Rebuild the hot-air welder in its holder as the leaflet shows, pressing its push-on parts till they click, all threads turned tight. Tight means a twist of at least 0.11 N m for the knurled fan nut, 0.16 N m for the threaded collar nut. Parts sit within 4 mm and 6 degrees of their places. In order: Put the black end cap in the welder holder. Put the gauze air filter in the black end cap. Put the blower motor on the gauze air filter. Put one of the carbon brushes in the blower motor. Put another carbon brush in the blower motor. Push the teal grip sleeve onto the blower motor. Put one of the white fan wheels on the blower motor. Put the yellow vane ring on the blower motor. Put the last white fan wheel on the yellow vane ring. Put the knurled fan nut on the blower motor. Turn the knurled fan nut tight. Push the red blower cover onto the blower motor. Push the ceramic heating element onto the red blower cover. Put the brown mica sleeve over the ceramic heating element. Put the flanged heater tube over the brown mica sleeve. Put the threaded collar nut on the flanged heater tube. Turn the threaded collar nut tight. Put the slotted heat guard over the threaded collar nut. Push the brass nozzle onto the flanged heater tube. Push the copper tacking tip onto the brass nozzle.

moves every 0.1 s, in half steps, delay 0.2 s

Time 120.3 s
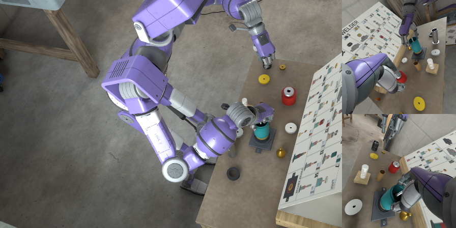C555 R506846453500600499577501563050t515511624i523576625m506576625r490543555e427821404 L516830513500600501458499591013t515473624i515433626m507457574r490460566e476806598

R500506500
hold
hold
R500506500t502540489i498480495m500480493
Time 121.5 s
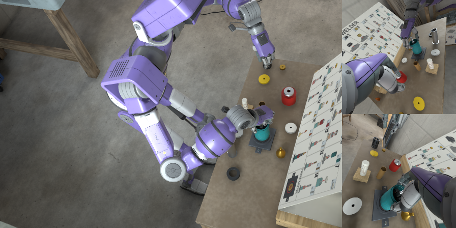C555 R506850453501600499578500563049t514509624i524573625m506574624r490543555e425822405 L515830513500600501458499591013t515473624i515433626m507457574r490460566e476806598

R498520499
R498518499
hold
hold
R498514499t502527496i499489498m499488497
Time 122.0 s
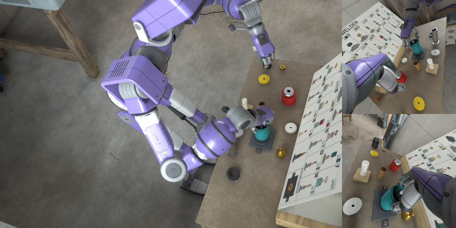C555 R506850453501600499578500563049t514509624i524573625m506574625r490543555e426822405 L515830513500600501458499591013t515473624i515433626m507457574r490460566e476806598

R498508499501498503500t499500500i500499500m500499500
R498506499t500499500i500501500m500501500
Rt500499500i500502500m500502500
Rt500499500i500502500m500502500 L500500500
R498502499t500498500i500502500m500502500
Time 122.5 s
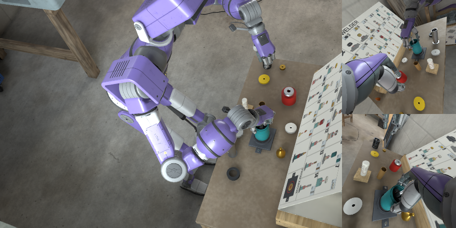C555 R506851453500600499577501564054t514507624i524575625m506576625r490543555e426822405 L516831513500600501458499591013t515473624i515433626m507457574r490460566e476806598

R500486500t501496499i500509500m500509500r500499504
R499468502t501495500i499516500m500515500r500499505
R494452501t501497500i499512500m500512500r500499506
R487446506500498500500t500499500m500505500r500499506
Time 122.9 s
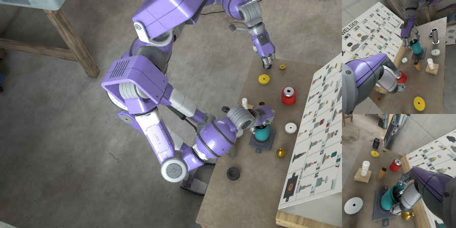C555 R506848453500600499577501564067t515503624i524584625m506585625r490542559e427821404 L516830513500600501458499591013t515473624i515433626m507457574r490460566e476806598

R466458512500496500500t500501500r500499505
R446478518501494498500t500501500r500499504
R425510523503490499500e443512492
R416540524502488501500
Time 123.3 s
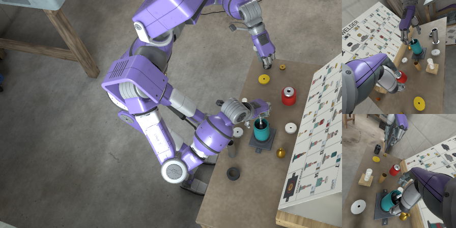C555 R499839456501600499575500566073t515502624i523590625m506590625r490541565e425819402 L516831513500600501458499591013t515473624i515433626m507457574r490460566e476806598

R427570522503486499500
R443590518503486499500
R464592512503490499500
R482578505500492500500
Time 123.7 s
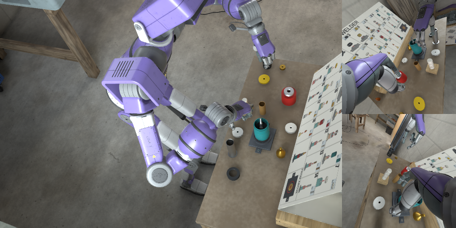C555 R484852461501600501569499573073t515503624i523590625m506590625r490540566e408822402 L516830513500600501458499591013t515473624i515433626m507457574r490460566e476806598

R493560503
R500538500500498500500
R500524500
R500510500
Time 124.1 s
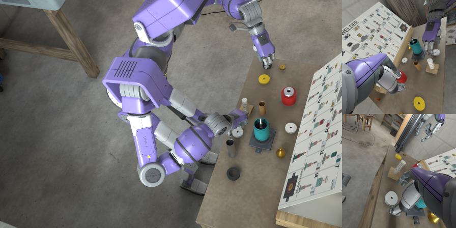C555 R481866461501600501566499575073t515503624i523590625m506590625r490540566e404823403 L516831513500600501458499591013t515473624i515433626m507457574r490460566e476806598

R500504500
hold
hold
hold
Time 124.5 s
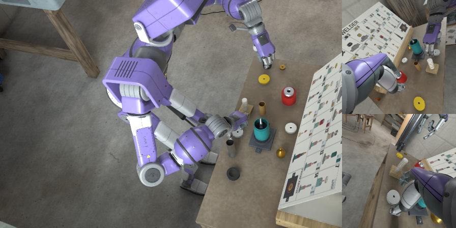C555 R481867461501600501566498575073t515503624i523590625m506590625r490540566e403823404 L516831513500600501458499591013t515473624i515433626m507457574r490460566e476806598

hold
R500514500t500506500i500493500m500495500
R500528500501498498500
R500528500t500506500i500493500m500495500
R500520500500500500500t500505500i500494500m500495500
R499510502t500505500i500494500m500495500
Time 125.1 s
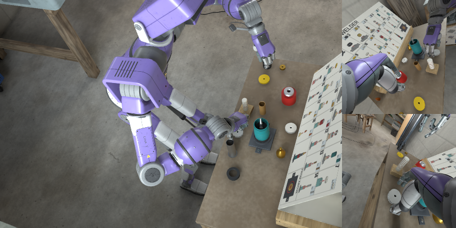C555 R481871461502600502565498576063t515508624i523584625m506586625r490540566e403824404 L516831513500600501458499591013t515473624i515433626m507457574r490460566e476806598

Rt500505500m500495500
Rt500504500i500495500m500495500
Rt500504500i500496500m500495500
Rt500504500i500496500m500495500
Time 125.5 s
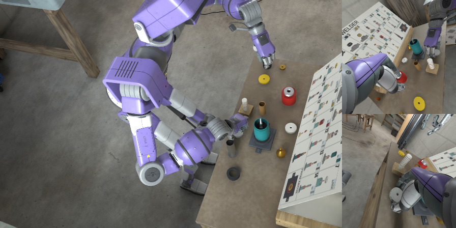C555 R481873462502600502565498576051t515513624i523578625m506580625r490540566e402824405 L516831513500600501458499591013t515473624i515433626m507457574r490460566e476806598

Rt500504500i500496500m500495500
Rt500504500i500496500m500495500
Rt500504500i500496500m500495500
Rt500499500i500496500m500499500
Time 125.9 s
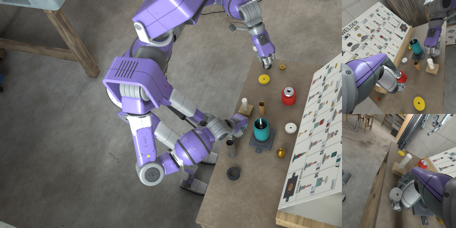C555 R481873462502600502565498576041t515518624i523573625m506574625r490540566e402824405 L516831513500600501458499591013t515473624i515433626m507457574r490460566e476806598

Rt500502500i500501500
Rt500507499i500499500m500498499r500500498
Rt501513498i500498499m500495498r500500497
Ri500496499
Rt501511498i499494499m500493498r500500497
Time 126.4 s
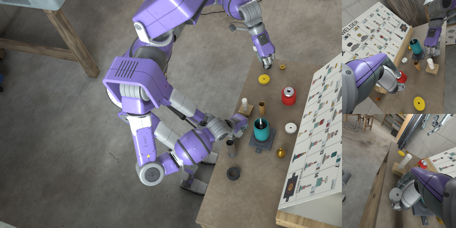C555 R481873462502600502565498576039t515519624i524572625m506573625r490540565e402824405 L516831513500600501458499591013t515473624i515433626m507457574r490460566e476806598

Rr500500497
hold
Rm500494499r500500497
R500498500
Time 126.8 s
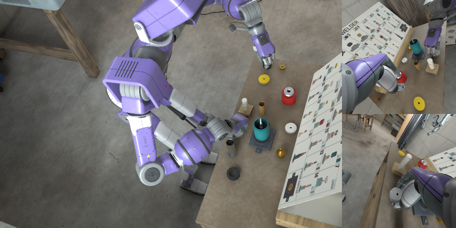C555 R481873462502600502565498576037t515520624i523571625m506572625r490540561e402824405 L516831513500600501458499591013t515473624i515433626m507457574r490460566e476806598

R500494500
R500478500r500501498
R501460498
R504430498
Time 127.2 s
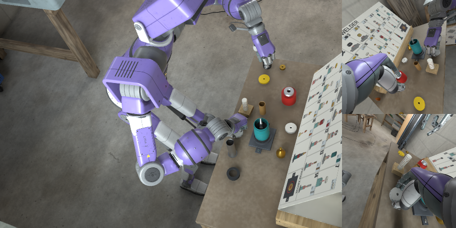C555 R481871462502600502565498576037t515519624i523571625m506572625r490540559e403824404 L516831513500600501458499591013t515473624i515433626m507457574r490460566e476806598

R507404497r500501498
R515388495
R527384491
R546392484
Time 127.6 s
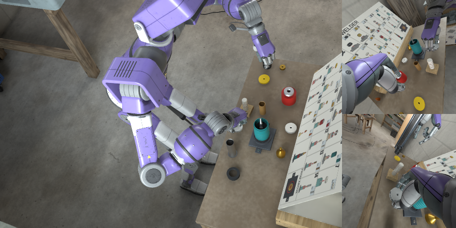C555 R482855461502600501565498576037t515519624i523571625m506572625r490542556e409821400 L516831513500600501458499591013t515473624i515433626m507457574r490460566e476806598

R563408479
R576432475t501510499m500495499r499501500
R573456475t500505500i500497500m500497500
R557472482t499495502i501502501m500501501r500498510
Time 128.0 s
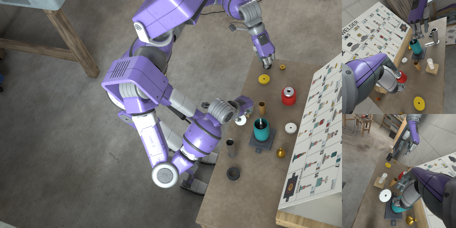C555 R494833457502600501565498576023t516529622i523566624m506567624r490542556e426816398 L516831513500600501458499591013t515473624i515433626m507457574r490460566e476806598

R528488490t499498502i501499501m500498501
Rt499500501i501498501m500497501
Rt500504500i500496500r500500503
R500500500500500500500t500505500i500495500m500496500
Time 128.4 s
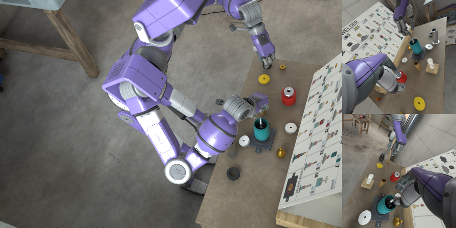C555 R503828454501600502565498576023t515528624i524566625m506565625r490540564e433813399 L516831513500600501458499591013t515473624i515433626m507457574r490460566e476806598

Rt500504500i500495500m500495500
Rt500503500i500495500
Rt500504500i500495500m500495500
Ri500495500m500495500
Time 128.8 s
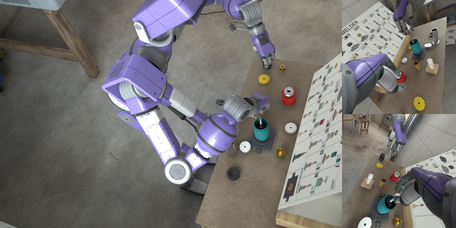C555 R503828454501600502565498576011t515533624i524560625m506559625r490540566e433813399 L516831513500600501458499591013t515473624i515433626m507457574r490460566e476806598

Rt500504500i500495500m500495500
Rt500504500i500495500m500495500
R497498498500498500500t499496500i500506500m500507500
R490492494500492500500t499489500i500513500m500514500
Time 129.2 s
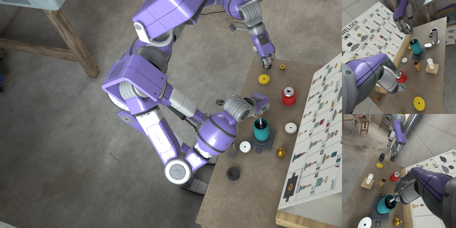C555 R503828454501600502565498576002t516537624i524554626m506554625r490540566e433813399 L516831513500600501458499591013t515473624i515433626m507457574r490460566e476806598

R483494486501486498500t500484500i500517500m500519500
R474508478499476497500t500482500i500519500m500518500
R463526472499464497500t500482500i500518500m500518500
R462538471500456496500t500484500i500516500m500515500
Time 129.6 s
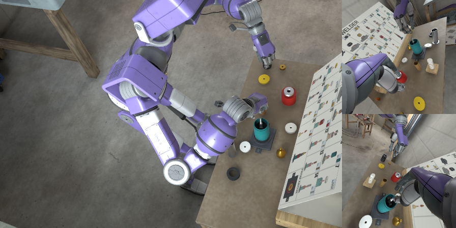C555 R500827452502600502559497581027t515526624i524567626m506568625r490540566e429812396 L516831513500600501458499591013t515473624i515433626m507457574r490460566e476806598

R465546473500450496500
R470550476502448497500
R475552479502448497500
R481556485500446496500
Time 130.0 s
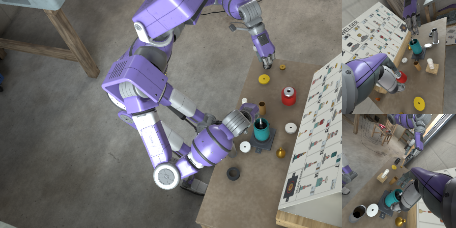C555 R493836446505600503528495596062t515509624i524586626m506585625r490540566e422811393 L515831513500600501458499591013t515473624i515433626m507457574r490460566e476806598

R485558490500446496500
R490558494502448497500
R492560495501452498500
R495558497501458498500
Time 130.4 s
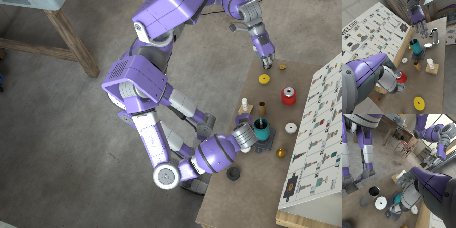C555 R489848443506600507488493599064t515507624i524586626m506586625r490540566e425813395 L516831513500600501458499591013t515473624i515433626m507457574r490460566e476806598

R498552499501466498500
R500540500501478498500
R499530502501486498500
R500518500500492500500
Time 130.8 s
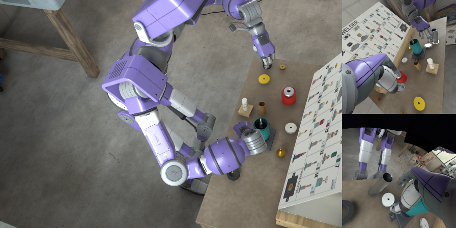C555 R488860443504599511460492591064t515507624i524586626m506586625r490540566e429815399 L516831513500600501458499591013t515473624i515433626m507457574r490460566e476806598

R500508500
R502502501498498499500
R500502500
R500500500500500500500
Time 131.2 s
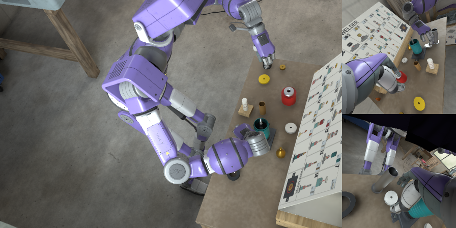C555 R488863443504599511455492589064t515507624i524586626m506586625r490540566e430816400 L516831513500600501458499591013t515473624i515433626m507457574r490460566e476806598

hold
hold
R500512500t500505500i500497500m500496500
R499526502502500501500i500496500m500495500
R499534502503500502500
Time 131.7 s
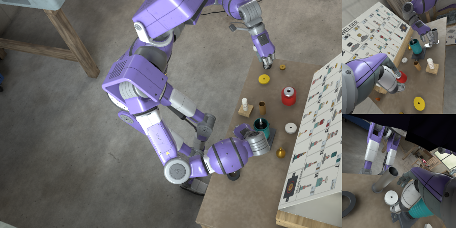C555 R488863443504599511455492589063t515508624i524586626m506586625r490540566e430816400 L516831513500600501458499591013t515473624i515433626m507457574r490460566e476806598

R500534500504500500500t500503500i500499500m500499500
R500526500t500507500i500497500m500497500r500500499
R499516502t500501500i500499500m500499500r500499500
Rt500499500i500499500r500500501
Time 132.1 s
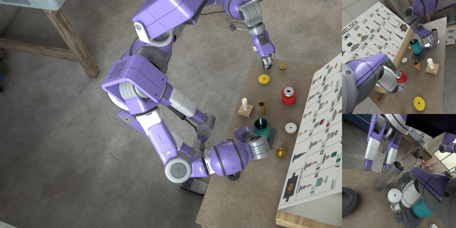C555 R487871443503599514455489589054t515513624i524582626m506581625r490540566e430818402 L516831513500600501458499591013t515473624i515433626m507457574r490460566e476806598

R500502500m500501500r500500501
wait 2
Rt500505500i500495500m500495500
hold
Ri500495500m500495500
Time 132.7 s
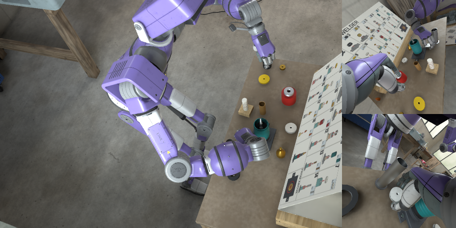C555 R487872443504599513455490589052t515514624i524581626m506581625r490540566e430818403 L516831513500600501458499591013t515473624i515433626m507457574r490460566e476806598

Rt500504500i500494500m500495500
Rt500504500i500494500m500495500
Rt500504500i500494500m500495500
Rt500499500i500499500m500495500
